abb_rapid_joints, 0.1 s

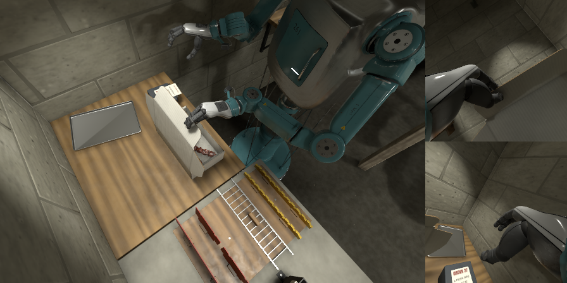R joints 21 13 -35 122 -34 -86 62, 511 -172 342, 58 -6 -81, 71 -46 53, 66, tips 15 6 124, 21 87 125, 4 87 125. L joints 36 27 -66 102 -45 -69 96, 561 122 285, 78 -1 -63, -62 -20 -76, 0, tips 17 -44 123, 21 -56 127, 3 -56 125. Torso joints 444. Base. Camera 665 520 899, -22 -44 -87, -94 33 6
T_ROB_R: MoveAbsJ [21.4,13.2,-34.8,122.1,-34.4,-85.8,61.5], vmax, fine, tool0;
T_ROB_R: g_MoveTo 66.1;
T_ROB_R: Set_thumb [15.0,6.1,124.2];
T_ROB_R: Set_index [20.9,87.3,125.3];
T_ROB_R: Set_middle [4.0,87.0,125.3];
T_ROB_L: MoveAbsJ [35.9,27.4,-65.5,101.9,-45.1,-69.1,96.5], vmax, fine, tool0;
T_ROB_L: g_MoveTo 0.0;
T_ROB_L: Set_thumb [16.5,-44.5,122.5];
T_ROB_L: Set_index [21.1,-56.1,126.9];
T_ROB_L: Set_middle [3.4,-56.0,125.3];
Set_torso [444.1];
Set_base [0.0,0.0,0.0];

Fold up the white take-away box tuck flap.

T_ROB_R: MoveAbsJ [21.7,13.1,-34.7,121.8,-34.3,-85.9,61.4], vmax, fine, tool0;
T_ROB_R: g_MoveTo 66.2;
T_ROB_R: Set_thumb [15.1,6.2,124.2];
T_ROB_R: Set_index [20.9,87.5,125.3];
T_ROB_R: Set_middle [4.1,87.2,125.3];
T_ROB_L: MoveAbsJ [33.1,24.9,-70.2,90.9,-63.0,-68.5,109.5], vmax, fine, tool0;
T_ROB_L: Set_thumb [16.8,-57.1,117.4];
T_ROB_L: Set_index [20.0,-38.9,120.8];
T_ROB_L: Set_middle [4.3,-48.8,122.3];
Set_torso [443.0];
Set_base [0.1,0.0,0.0];
